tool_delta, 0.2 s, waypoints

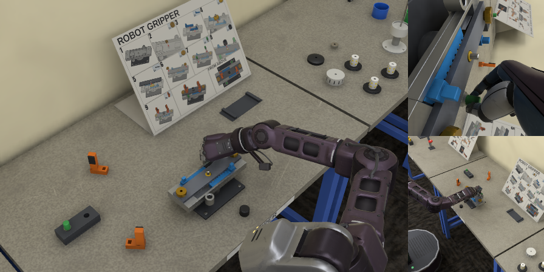R 11 977 938, -32 71 62, -91 -4 -42, 1, tips 10 30 104, 13 50 105, 6 38 52, -9 36 47, -19 35 43. Base. Camera 1046, 0 70 72, 100 0 0

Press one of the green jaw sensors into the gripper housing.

R497500498500500499499t507536478i508466477m500500500r500500499l500500500 B500500500
